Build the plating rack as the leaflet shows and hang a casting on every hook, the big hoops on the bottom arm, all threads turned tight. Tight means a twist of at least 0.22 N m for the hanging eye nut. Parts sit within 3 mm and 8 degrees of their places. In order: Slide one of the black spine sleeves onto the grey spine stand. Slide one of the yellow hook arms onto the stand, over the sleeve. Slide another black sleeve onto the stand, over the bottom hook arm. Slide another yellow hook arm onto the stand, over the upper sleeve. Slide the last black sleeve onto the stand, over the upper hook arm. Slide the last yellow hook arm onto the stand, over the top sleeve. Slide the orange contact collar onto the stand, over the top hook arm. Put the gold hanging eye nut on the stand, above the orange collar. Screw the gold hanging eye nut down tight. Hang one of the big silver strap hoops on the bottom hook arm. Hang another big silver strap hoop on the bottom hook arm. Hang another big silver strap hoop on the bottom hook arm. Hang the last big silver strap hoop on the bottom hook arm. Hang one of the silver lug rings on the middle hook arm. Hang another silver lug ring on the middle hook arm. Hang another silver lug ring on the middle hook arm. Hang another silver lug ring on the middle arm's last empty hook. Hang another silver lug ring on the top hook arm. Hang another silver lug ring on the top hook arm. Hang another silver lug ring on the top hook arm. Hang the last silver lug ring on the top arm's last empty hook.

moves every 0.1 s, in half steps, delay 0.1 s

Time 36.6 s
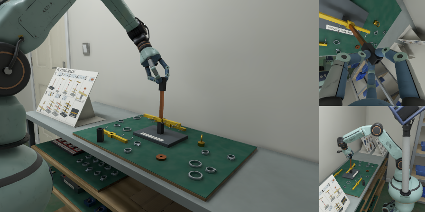C513 R504527472546580461560439448016t500488644i516507645m483508645e438442427

R500572500t500501500i484498493
R502582499
R502578499i483498492m516498493
R500568500
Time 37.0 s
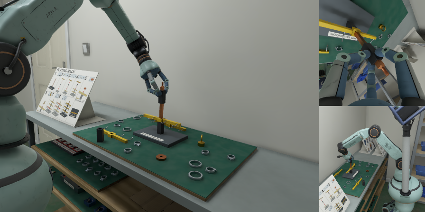C513 R504541472546579460560439448016t500488644i516507645m483508645e440446431

R500554500
R502542499i484498493
R502528499m515498494
R499516498t500501500
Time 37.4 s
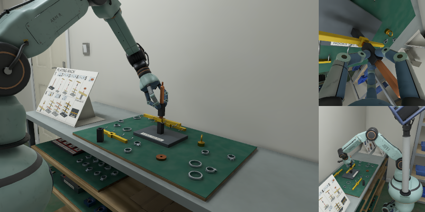C513 R504554472546579460560439448016t500488644i516507645m483508645e442452435

R499508498
Rm515499494
Rt500499500i485498493
Rm514499494
Ri489497495m510498496
R502502499t500501500i496499499m504499499
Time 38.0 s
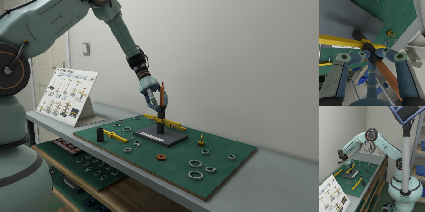C513 R504556472546580461560439448017t500487644i516508646m483509646e443453436

Rt500499500i501500500m499500500
Rt500497500i502502500m497502500
Rt500495500i504503500m496503500
Rt500486501i509507500m491507500
Rt500488502i508506501m493505501
Rt500491502i504503501m497503501
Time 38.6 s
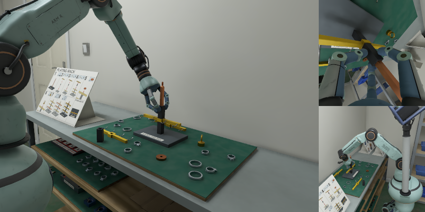C513 R504556472546580461560439448034t500478645i523512646m476513646e443453436

R498498501t500496501
R494488505
R486474513
R475460527500494504500
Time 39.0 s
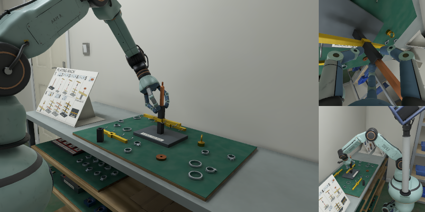C513 R503554473546580461560439448041t500472646i525514647m475515647e442452436

R469454541496488511500
R479470559494470525500
R493494570492450539500
R507518576492434548500
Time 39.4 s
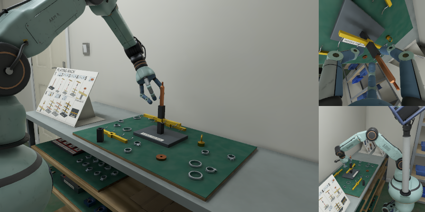C513 R498547483541584466576447461041t500471646i525514647m475515647e439451436

R521536576494424552500
R537550573500418551500
R547560562505418548500
R555566549510414544500
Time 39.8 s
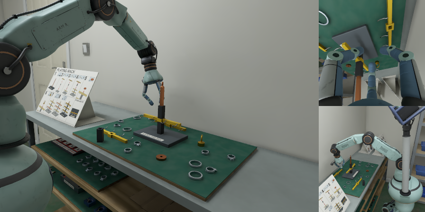C513 R503555500522596481597480514041t500471646i525514647m475515647e446462441

R557566535514418538500
R556562524516428528500
R548554517514444520500
R534542510510464513500
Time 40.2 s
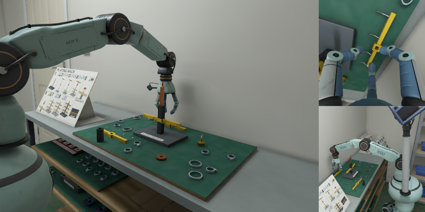C513 R514569507503600496576500565041t500471646i525514647m475515647e459480444

R520530506507484506500
R511516504503494501500
hold
hold
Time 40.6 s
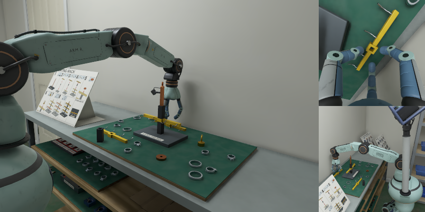C513 R518574509499600500568501574041t500471646i525514647m475515647e464491444

hold
R500516500t500493500i506504500m494503500
R502530499
R502538499501500497500
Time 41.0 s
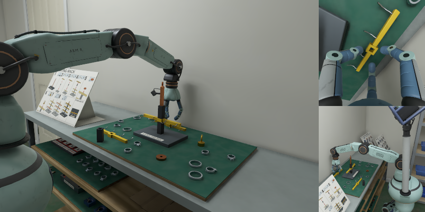C513 R518577509499600500568501574048t500468646i527516647m473516647e464492444

R502536499
R500528500
R501518502
R501508502
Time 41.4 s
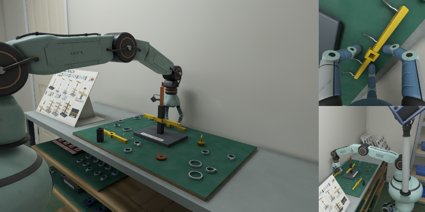C513 R518584509501600500568500574055t500464646i531518647m469518647e465496444

R500502500
hold
hold
Rt500505500i495497500m505497500
Rt500511500i490494500m511494500
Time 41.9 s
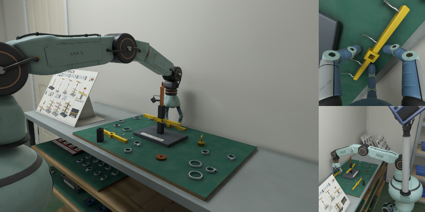C513 R518584509501600500568499574055t500465646i531518647m469518647e465496444

Rt500511500i490494500
Rt500511500i489494500m511494500
Rt500511501i489494500m511493500
Rt500501499i497498498m503498498
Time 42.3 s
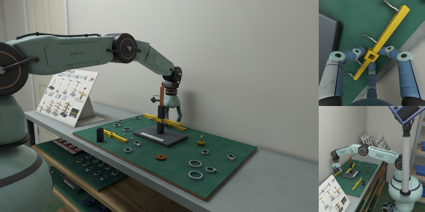C513 R518584509501600500568499574030t500478646i520512647m480512647e465496444

Rt500507495i487492492m514492492
Rt500517489i475485483m525485483
R500498500t500523486i470483478m530483478
R500484500t500522488i471484480
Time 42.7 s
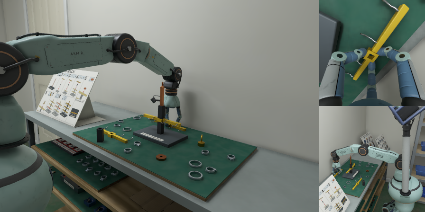C513 R518584509501600500568499574026t500479645i519510646m482510646e464496445

R500466500m529484480
R501436493
R504408485
R505386469
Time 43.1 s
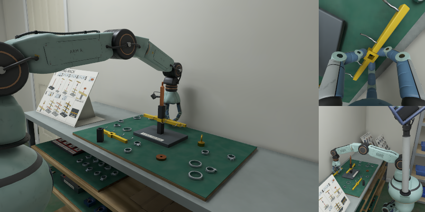C513 R518577508501600500568499574024t500480645i518510645m482510645e464490444

R504378456498498501500
R499372447498496501500
R493376444499496503500
R487378440501496502500
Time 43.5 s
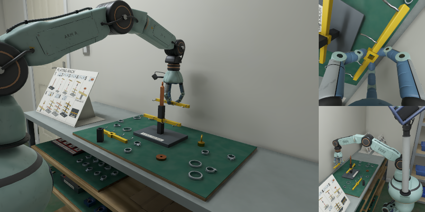C513 R519550500501600500567499575024t500480645i518510645m482510645e461469436

R481380436500494500500
R469392431498494501500
R460408426498494501500
R458446429498496501500
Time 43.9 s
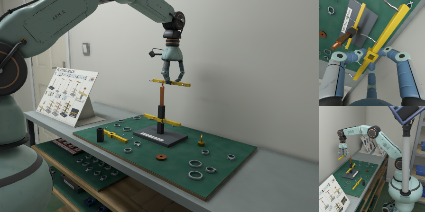C513 R513523484501600501563499577024t500480645i518510645m482510645e451444420

R460480435
R474502450
R487508468498502501500
R496508487
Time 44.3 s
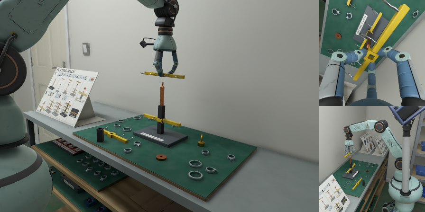C513 R506518472501600501562499578024t500480645i518510645m482510645e445436412

hold
hold
hold
R501510502
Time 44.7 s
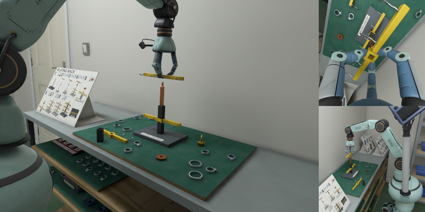C513 R506520470500600500563499578024t500480645i518510645m482510645e444435412

R504522503
R504526503499502498500
R501524502
R498522501500500500500
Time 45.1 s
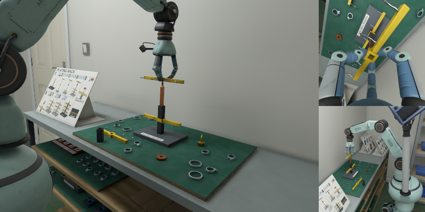C513 R506524471501600500564499577024t500480645i518510645m482510645e445436413

R500522500
R500524500
R500524500i471485480
R499522498
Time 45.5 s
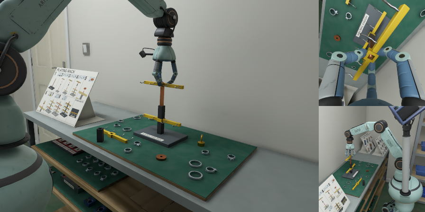C513 R506530471501600500564500577024t500480645i518510645m482510645e447438414

R500520500
R500530500
R500544500
R500550500
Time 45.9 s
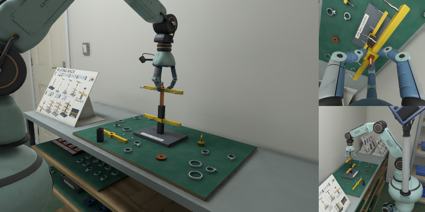C513 R506535471501600500564500577024t500480645i518510645m482510645e448439415

R500550500
R500544500
R500532500
R500520500
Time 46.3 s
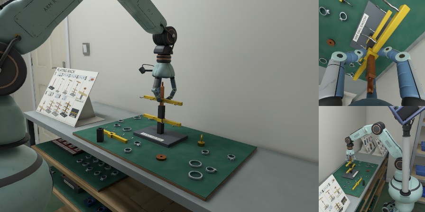C513 R506546471501600500564500577024t500480645i518510645m482510645e450442418

R500512500
R500506500
hold
hold
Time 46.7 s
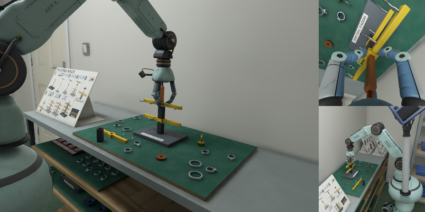C513 R506549471501600500563499577024t500480645i518510645m482510645e451443418

R500502500500498500500
R500504500500496500500
hold
hold
Rt500516492i478488487m523488486
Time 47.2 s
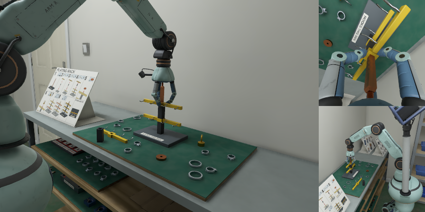C513 R506549471501600500562499578026t500479645i518511646m481510646e451443418

Rt500506498i492496497m508496497
Rt500499500i501500500m499500500
Rt500497500i502501500m498501500
Rt500495500i504502500m496502500
Rt500491500i507504500m493505500
Rt500492501i508505500m492505500
Rt500496502i505503501m495504501
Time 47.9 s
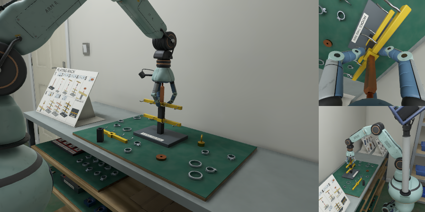C513 R506549471501600500562499578036t500474645i522513646m477512646e451443418

R500498500t500499501i502501501m499501501
R500488500
R500472500m501500500
R500442500
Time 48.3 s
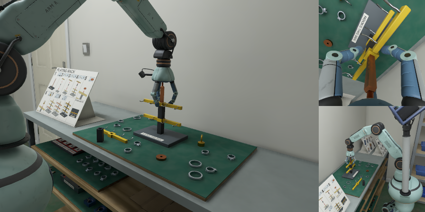C513 R506548471501600500562499578046t500470646i527516646m473515647e451443418

R500418500
R500400500
R497396499
R486410498498496501500
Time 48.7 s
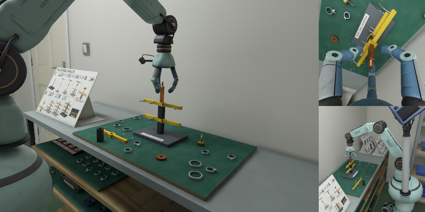C513 R506529471501600500562499578046t500470646i527515647m474515647e446436413

R466434494498488501500
R437466484500478500500
R410494474500470500500
R396524468499468503500
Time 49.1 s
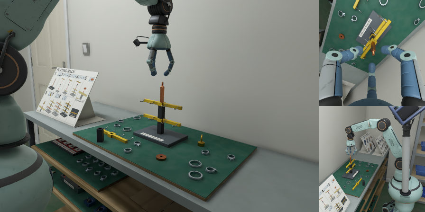C513 R498517469501600500555499584046t500470646i527515647m473515647e439431408

R393546467499468503500
R398562467498470501500
R400574466498470501500
R404582466499472503500
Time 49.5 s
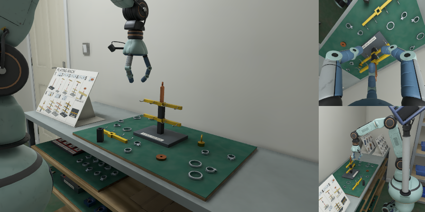C513 R475526462501600500533500594046t500470646i527515647m474515647e427424400

R415586470499476503500
R421590473501478502500
R429590476501480502500
R441582479501486502500
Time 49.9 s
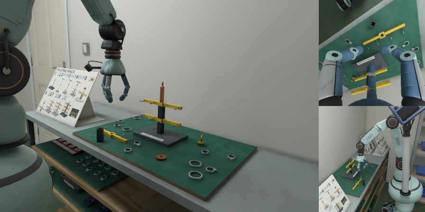C513 R456545455501600500514500599046t500470646i527515647m474515647e424423399

R458566487501490502500
R474546492
R488528497500498500500
R496514500500498500500
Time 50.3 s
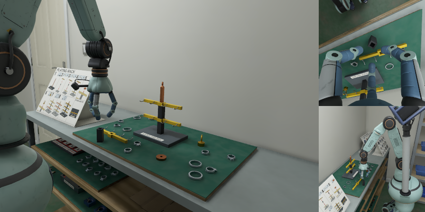C513 R445561452500600500505500600046t500470646i527515647m474515647e426426407

hold
R500500500
hold
R500502500
R500518500
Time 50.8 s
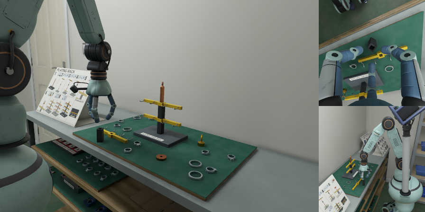C513 R445562452500600500504500600046t500470646i527515647m474515647e426427408

R501536502500502500500
R501546502
R500546500
R500534500
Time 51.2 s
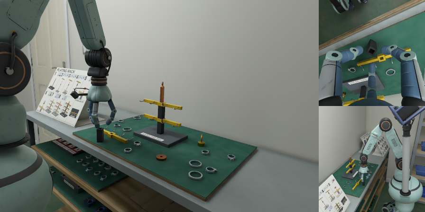C513 R445569452500600500505500600046t500470646i527515647m474515647e429430413

R500522500
hold
hold
hold
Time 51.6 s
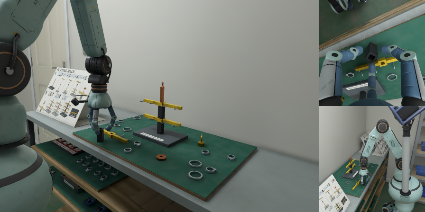C513 R445574452500600500505500600046t500470646i527515647m474515647e431433418

hold
Rt500505500i495497500m505497500
Rt500511500i490494500m510494500
Rt500511500i490494500m510494500
Rt500501500i497499499m503498499
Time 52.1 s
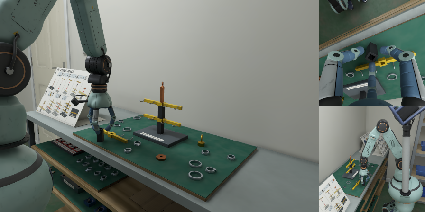C513 R445574452500600500505500600036t500474646i523513647m477513647e431433417

Rt500505498i493496497m507496497
Rt500509496i488493494m512493494
Rt500512495i485492493m515492493
Rt500509496
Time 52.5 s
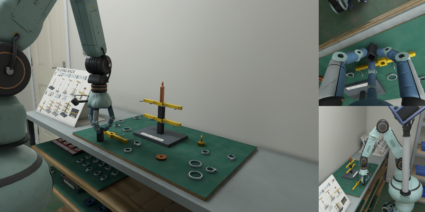C513 R445574452500600500505500600022t500481645i517509645m484509645e431433417

R500498500
R500488500
R500472500
R505446502501504502500
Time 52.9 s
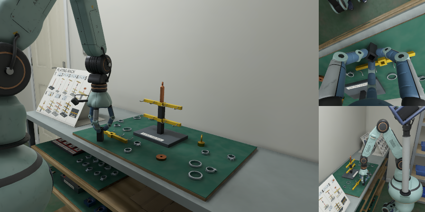C513 R445573452500600500505500600021t500482645i517509645m484509645e430432417

R516424506501510502500
R537410513500522500500
R560404523500532500500
R574404525500536500500
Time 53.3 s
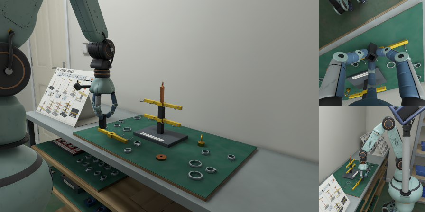C513 R449557454500600501514500599021t500482645i517509645m484509645e426426405

R583406525497536499500
R587408525497536499500
R593410527500534500500
R597412527500532500500
